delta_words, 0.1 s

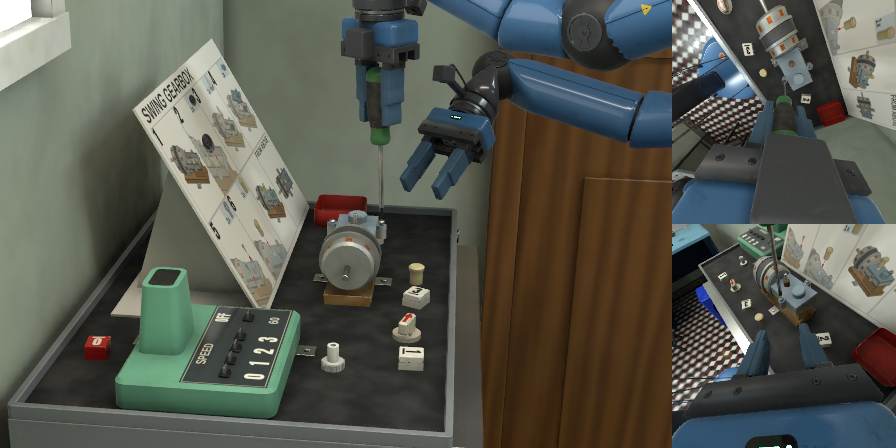R 132 496 1494, -51 55 -66, -79 0 61, 42. L 64 376 1419, 4 100 -4, -69 5 72, 30. Base. Camera 596, 1 35 94, 100 -2 0

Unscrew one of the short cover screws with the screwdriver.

R right 0 L up 1 near 1 tipaway 1 cw 28 tipright 1 close 30 B500500500
